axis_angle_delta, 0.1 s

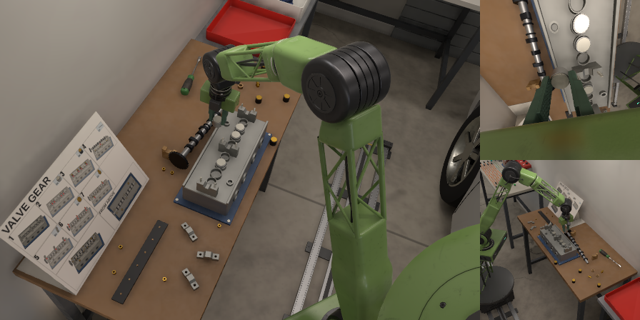R 779 97 178, 1 0 -100, -74 -67 0, 30. Base. Camera -2 523 1205, 48 -33 -81, -44 -89 11

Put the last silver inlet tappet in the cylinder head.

position: -5.0 2.3 0.3; rotation: 0.18 0.98 0.04 0.4; gripper: 1.9
